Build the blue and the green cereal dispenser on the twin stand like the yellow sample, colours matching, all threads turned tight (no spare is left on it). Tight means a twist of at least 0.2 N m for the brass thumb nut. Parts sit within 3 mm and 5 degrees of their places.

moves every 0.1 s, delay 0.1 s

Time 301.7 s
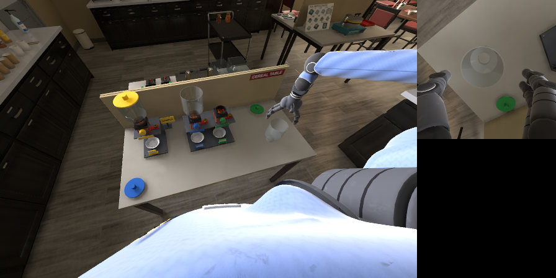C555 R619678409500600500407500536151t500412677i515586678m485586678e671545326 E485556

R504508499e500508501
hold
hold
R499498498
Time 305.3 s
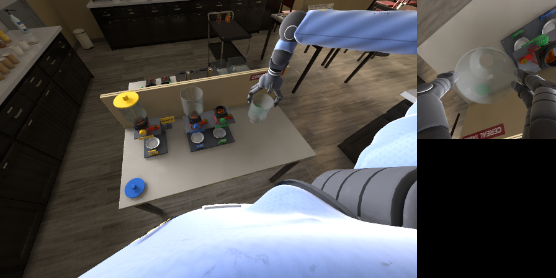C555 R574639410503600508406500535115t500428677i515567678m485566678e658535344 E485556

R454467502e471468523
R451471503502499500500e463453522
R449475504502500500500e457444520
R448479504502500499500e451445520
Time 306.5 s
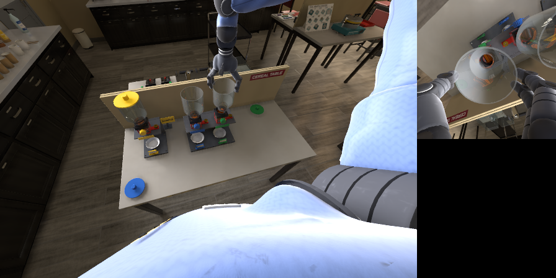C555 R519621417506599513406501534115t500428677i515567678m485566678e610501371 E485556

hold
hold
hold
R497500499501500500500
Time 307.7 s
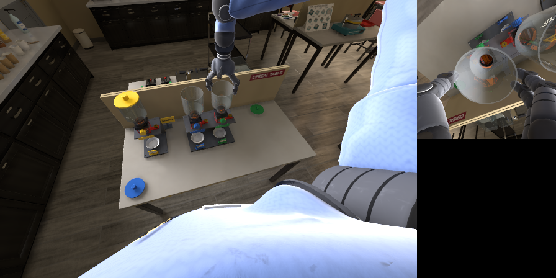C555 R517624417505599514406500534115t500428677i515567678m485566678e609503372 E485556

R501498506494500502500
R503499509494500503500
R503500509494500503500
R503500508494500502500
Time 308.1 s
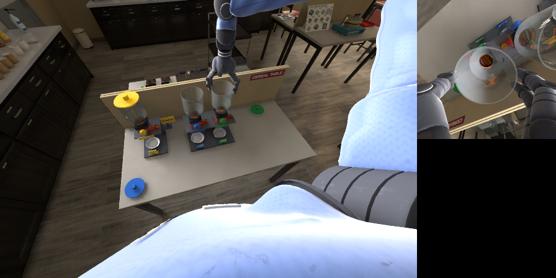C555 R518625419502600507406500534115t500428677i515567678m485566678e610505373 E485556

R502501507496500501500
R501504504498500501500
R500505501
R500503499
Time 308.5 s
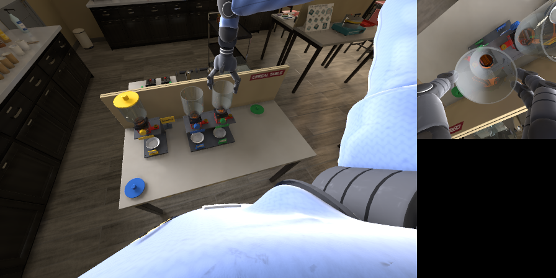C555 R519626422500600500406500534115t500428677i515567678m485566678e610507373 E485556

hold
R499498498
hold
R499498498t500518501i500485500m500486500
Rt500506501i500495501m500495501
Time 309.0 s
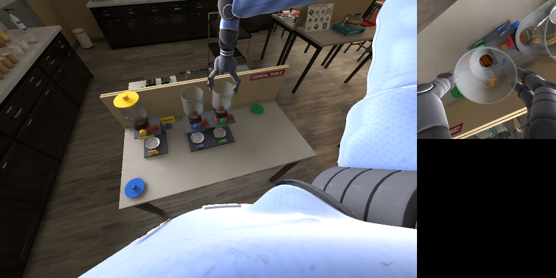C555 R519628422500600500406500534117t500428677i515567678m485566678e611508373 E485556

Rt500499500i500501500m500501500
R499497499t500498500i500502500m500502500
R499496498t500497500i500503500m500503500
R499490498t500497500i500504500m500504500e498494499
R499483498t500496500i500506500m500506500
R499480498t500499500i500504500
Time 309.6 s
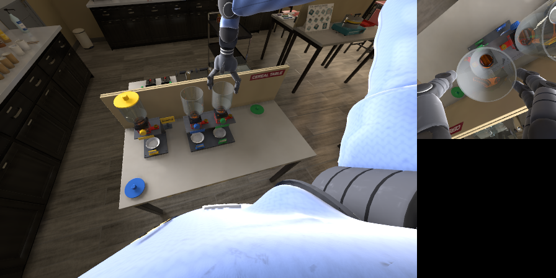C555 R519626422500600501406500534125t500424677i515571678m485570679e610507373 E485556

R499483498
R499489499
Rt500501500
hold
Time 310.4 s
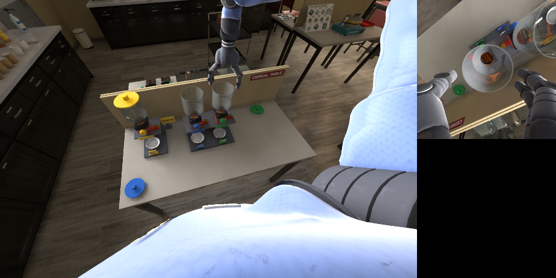C555 R523618425500600500406500534119t500429677i515570678m485570679e613503370 E485556

R537489526t500509500i500488500m500489500e513499492
R543493531t500505500i500488500m500489500e513503494
R544499532t500504500i500488500m500489500e513507496
R544508531t500505500i500488500m500489500e511511498
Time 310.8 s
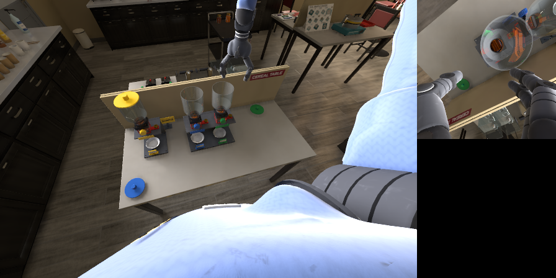C555 R537616436499600500406499534098t500437677i515557678m485558678e618503368 E485556

R542516529501500499500t500508500i500488500m500489500e508514501
R539526527t500509500i500488500m500488500
R536532525502499499500t500509500i500488500m500488500
R534537523503499499500t500510500i500495500m500488500
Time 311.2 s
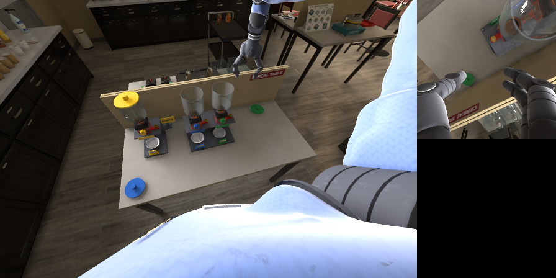C555 R557626450500600500406500534072t500447677i515541678m485543679e623510367 E485556

R532539521503499498500t500512500i500495500m500494500e503522506
R531540521503499499500t500512500i500496500m500495500e504529507
R531540521503498499500t500501500i500499500e506536507
R533541522503498499500t500504499i500494499m500493499e505538507
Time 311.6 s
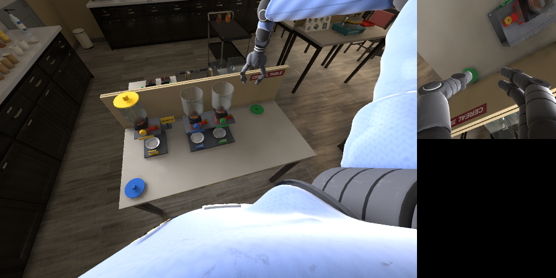C555 R569641459501600502405500532054t500459677i515536678m485536679e624517369 E485556

R531540522503499499500t500504500i500499500m500499500e504538506
R531539522503499499500t500506499i500497499m500497499e502537506
R531540521503499499500t500512498i500492499m500493498e500540507
R530540521504499499500t500501500i500499500m500501500e498540507
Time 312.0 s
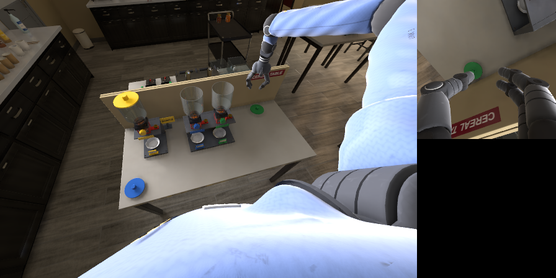C555 R583659469502600505405500530047t500463676i515533677m485532678e626532371 E485556

R530542521504499499500t500499501i500503501m500504501
R529542521503498499500i500505501
R528543520503498499500m500503500
R526545518503499499500
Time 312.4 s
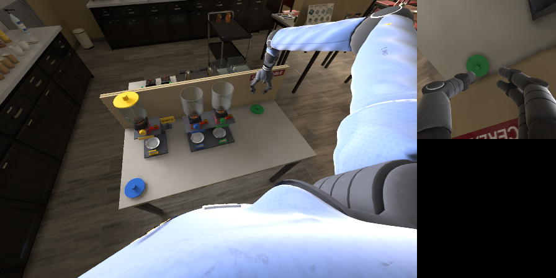C555 R598680479502600507404500528048t500464677i515534678m485534678e622549375 E485556

R524546517503499499500
R522547516503499499500e476539511
R519549514503499499500e473541510
R515549511503499499500e471544509
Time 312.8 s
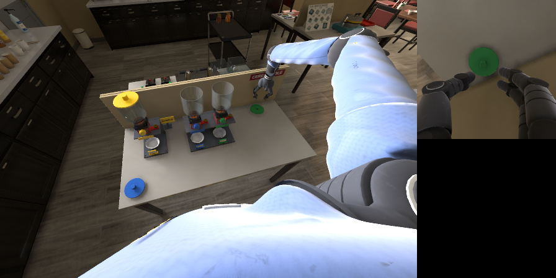C555 R607697486503600509404500527048t500464677i515534678m485534678e616559378 E485556

R510547507
R504538503
R500526500
R498511499502500500500
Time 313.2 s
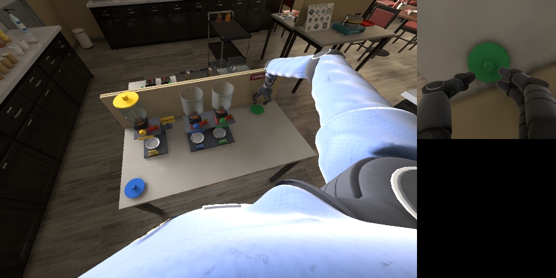C555 R612716489503599510403500526048t500464677i515534678m485534678e607575381 E485556

R499503497
hold
hold
R498504498t500504500i500496500m500496500
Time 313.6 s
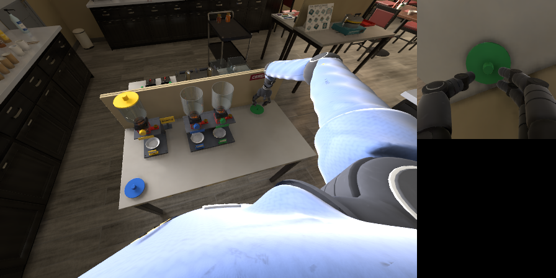C555 R612718490503599512403500526048t500464677i515534678m485534678e606578381 E485556

R498510497t500512500i500488500m500488500
R498514496t500512500i500488500
R498514497t500512500i500488500m500488500
R498511497t500512500i500488500m500488500
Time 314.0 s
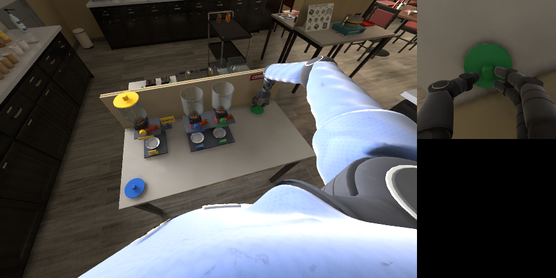C555 R611723489503599512403500526027t500475677i515524678m485524678e604581381 E485556

R499508497t500503499i500498499m500498499
R500504497t500504498i500497498m500498499
Rt500504498i500495498
Rt500507498i500492498m500496499
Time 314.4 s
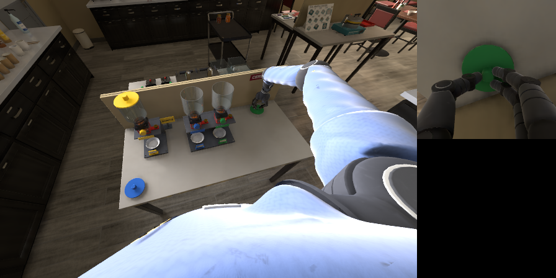C555 R611726489503599512403500526018t500480676i515521678m485519677e602585382 E485556

Rt500507498
Rt500508498i500491498m500495499
hold
Rt500510497i500491498m500494499
Ri500490497
R499499497t500511496i500489497m500494498
R498491496
R495480493t500513495i500488496m500493497
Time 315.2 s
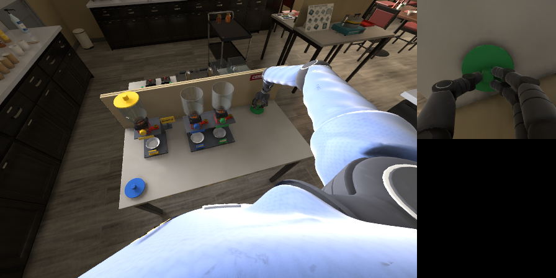C555 R611726489503599512403500526017t500480676i515520678m485518677e602585381 E485556

R490465487
R483455480t500514494i500487495m500492497e528464495
R480451477e526462493
R478451476t500516494i500486495m500491497e522465492
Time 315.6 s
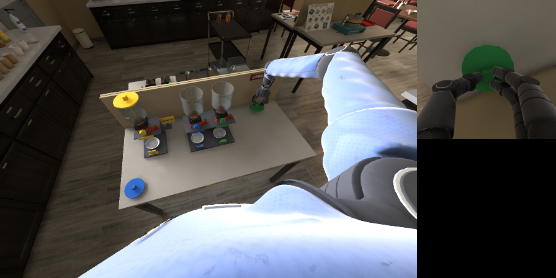C555 R606712483503599513403500526016t500480676i515520678m485517677e614571378 E485556

R477451476
R477451476t500517493i500484494m500490497
R477451476
R478452476t500518492i500483493m500489496
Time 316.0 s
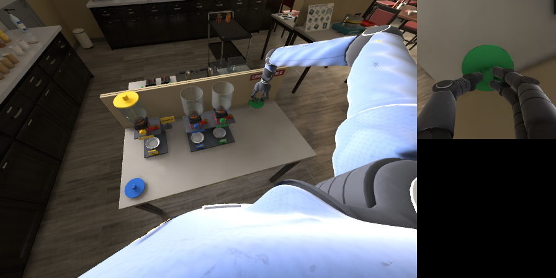C555 R597692474503599513403500526015t500481676i515520678m485517677e627555372 E485556

R477451476e511477492
R477451476t500519492i500482493m500488496e508476493
R477452476t500520491i500481492e507477493
R477452475e506479493
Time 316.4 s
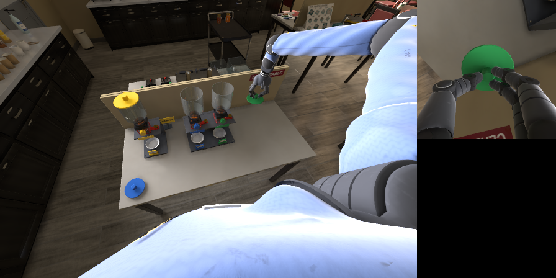C555 R587672464503599513403500526015t500481676i515520678m485517677e635544367 E485556

R477450476
R477451476
R477451476499500500500
R477451476
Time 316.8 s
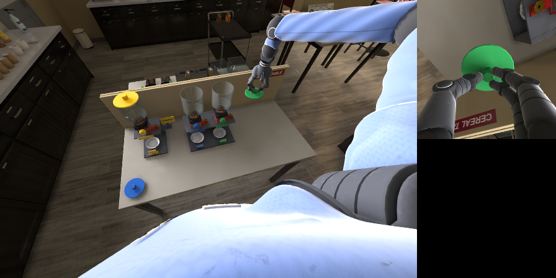C555 R578652455503599513403500526015t500481676i515520678m485516677e639535362 E485556

R477452476499500499500e500480496
R475452476500499499500e498478497
R473452475e498480497
R472454475500500500500e495481499
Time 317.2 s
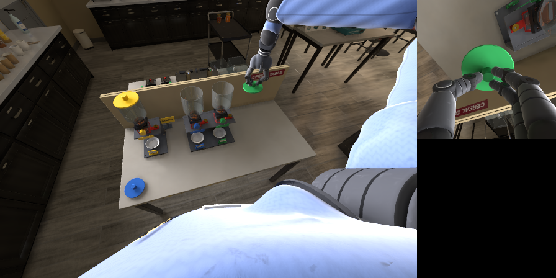C555 R568632445504599515403500525015t500481676i515520678m485516677e641527359 E485556

R468459477500500500500e491481502
R464462478500499499500e484469503
R457469478500499499500e475455504
R452474478501499500500e467449504
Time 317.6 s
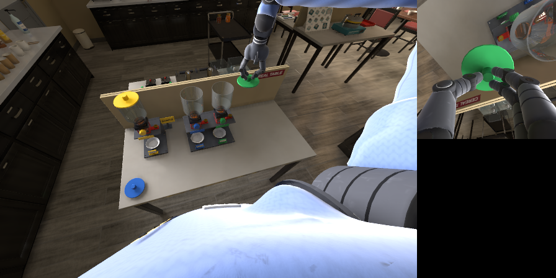C555 R555616436504599516403500524015t500481676i515520678m485516677e637516359 E485556

R449481479e466461508
R448486480501500500500e466478513
R449494482e466490517
R453501484500499500500e468495517
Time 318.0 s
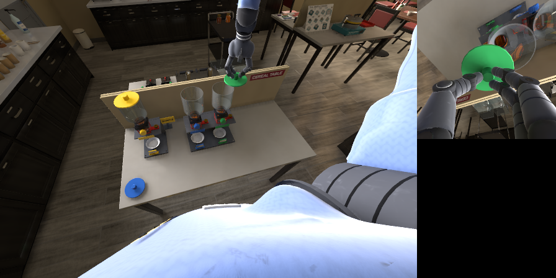C555 R531610427505598519403500524015t500481676i515520678m485516677e620498364 E485556

R465507488500499500500
R479510492
R490507495
hold
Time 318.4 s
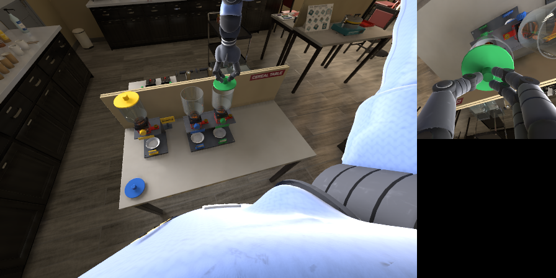C555 R521613424505598519403501523015t500481676i515520678m485516677e613497368 E485556

hold
hold
hold
R496500495502500501500
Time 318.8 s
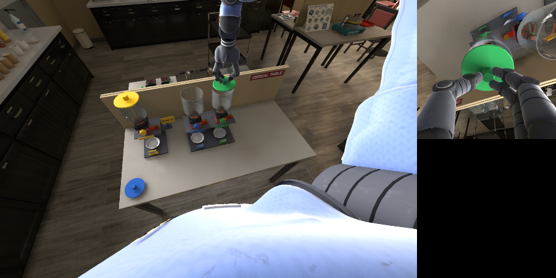C555 R521613424505598519403500523015t500481676i515520678m485516677e612498368 E485556

R495502492504500502500
R497502493504500502500
R499502496
R499502499
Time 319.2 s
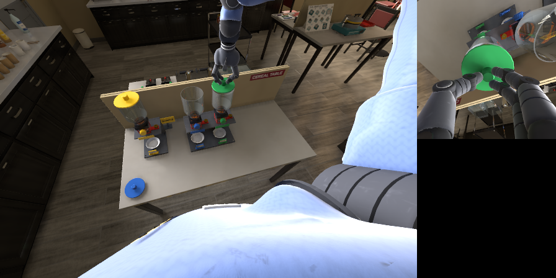C555 R520615422502597523403497523015t500481676i515520678m485516677e614499368 E485556

R498502499
R498501498
R499501497
R499500495
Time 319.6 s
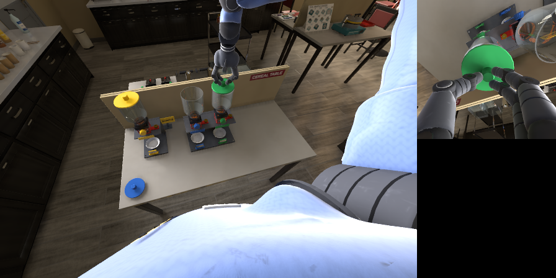C555 R520616422502597523403497523015t500481676i515520678m485516677e614500368 E485556

R499499494
R498498496498500500500
R499499499497500500500
R499500501496500501500
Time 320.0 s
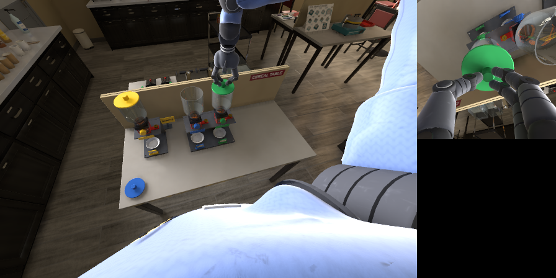C555 R519616421502598521403497523015t500481676i515520678m485516677e614500369 E485556

R500501501496500501500
R500501501
R500502500498500500500
R499501499
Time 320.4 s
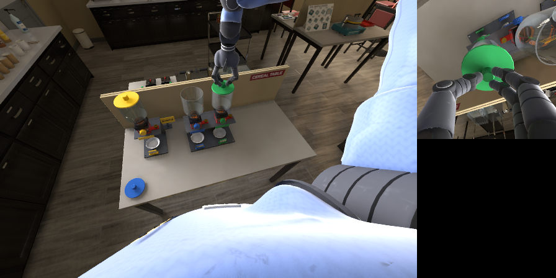C555 R520618422501599517403497523015t500481676i515520678m485516677e614501369 E485556

R499501498
hold
hold
R500499499
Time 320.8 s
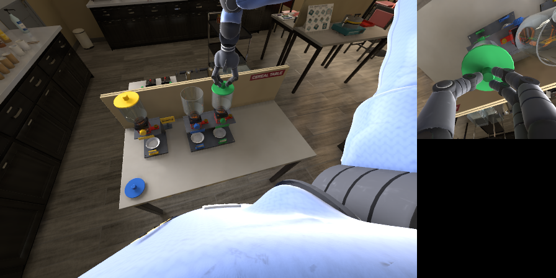C555 R520618422501599516403498523015t500481676i515520678m485516677e614502369 E485556

hold
Rt500515494i500485494m500492497
Rt500505498i500495498m500497499
R499498498t500499500i500501500m500501500e500498499
Rt500498500i500502500m500502500e500498499
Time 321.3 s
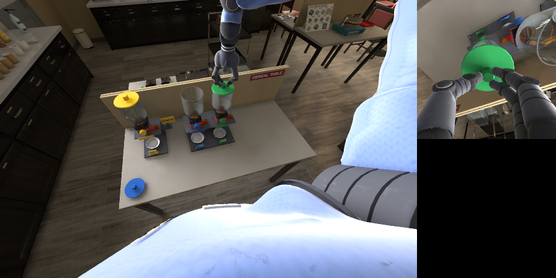C555 R520618422501599516403498523015t500481676i515520678m485517677e614502369 E485556

R499497498t500497500i500503500m500503500
R499489499t500496500i500504500m500504500
R498481498t500487500i500512499m500515500
R490480492t500487500i500512499m500515500
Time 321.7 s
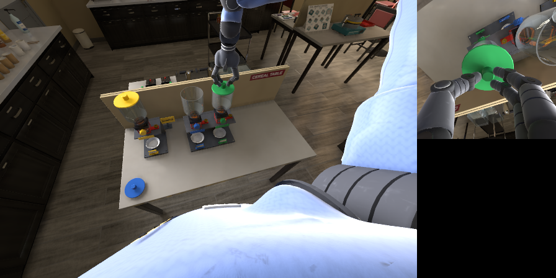C555 R520617422501599516403498523022t500477676i515523678m485520677e614500368 E485556

R479484484i500509500
R467491476t500496500e479492507
R458496470e471492510
R453500466e466494512
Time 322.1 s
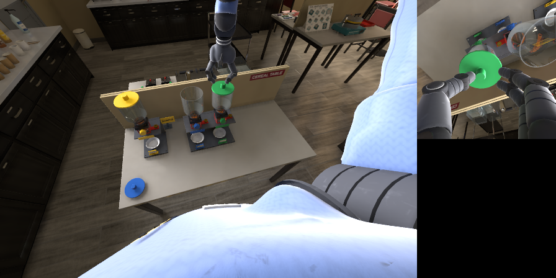C555 R512610416501599516403497523047t500465676i515534678m485534677e608496369 E485556

R453503465e465497513
R454505466499500501500e464499513
R455508466498500501500e462501513
R455510466e460504513
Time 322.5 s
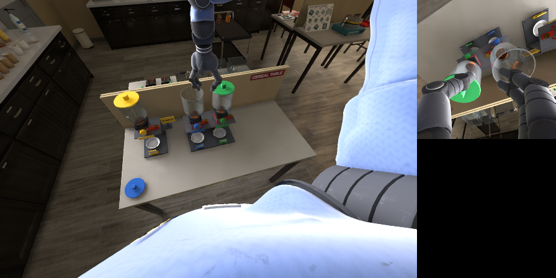C555 R493612403502599516403498523048t500464676i515535678m485535677e593493375 E485556

R455513466498500500500e458507514
R456517466498500500500e458510514
R458521467498500501500e458513513
R460526468498500501500e459517512
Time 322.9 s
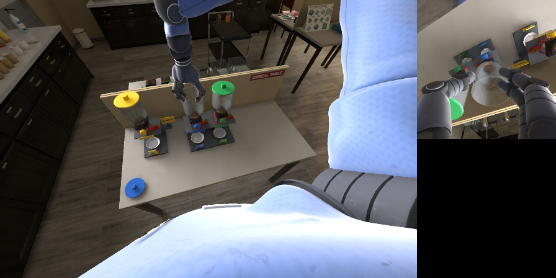C555 R472619387502599513403498524048t500464676i515535678m485535677e568495381 E485556

R462528470498500501500m500500501e459520512
R464532471498500501500e459524511
R465535471498501501500e459526510
R467537472
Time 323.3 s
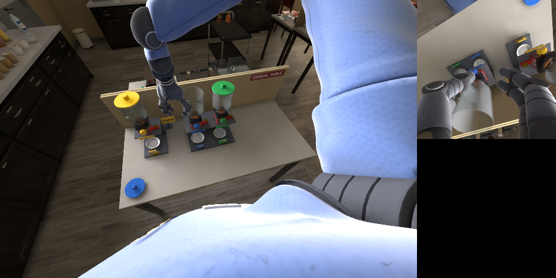C555 R458631376501599511403499524048t500464676i515535678m485535678e554501385 E485556

R468537473498500501500
R468538473498500501500
R469539473498500501500e461532504
R469539473
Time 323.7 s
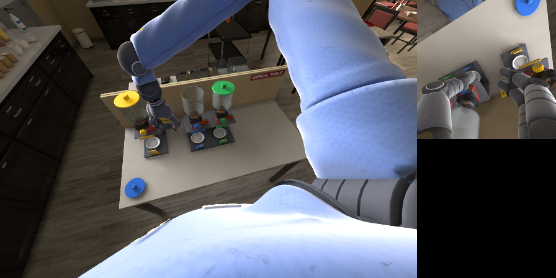C555 R445647365501600508403499525048t500464676i515535678m485535678e535514388 E485556

R469538473499500501500
R468538473498500501500
R468537472e462533496
R467537472499500501500e460532493
